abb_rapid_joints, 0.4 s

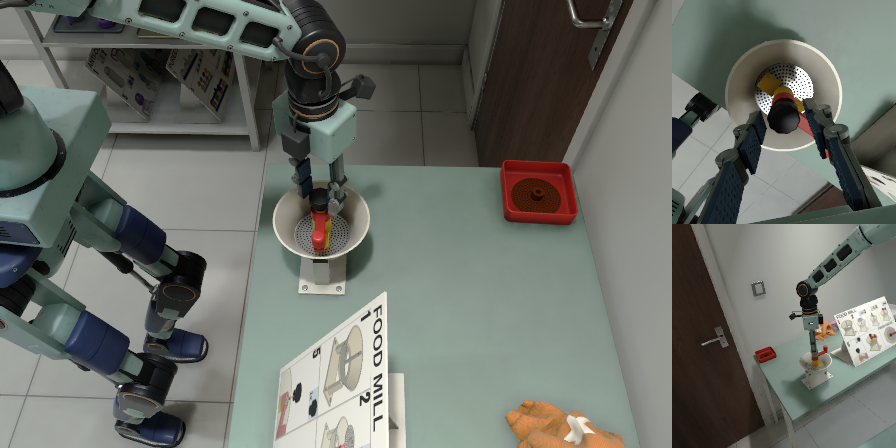R joints 39 36 54 106 -35 57 -30, 501 13 185, 0 0 -100, 87 -50 0, 46. Torso joints 382. Camera 614 -530 888, -9 57 -82, 99 14 -2
MoveAbsJ [39.1,36.4,54.1,105.6,-35.4,56.6,-30.0], vmax, fine, tool0;
g_MoveTo 46.0;
Set_torso [382.1];

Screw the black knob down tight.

MoveAbsJ [44.7,42.6,64.2,105.4,-44.1,61.7,-74.7], vmax, fine, tool0;
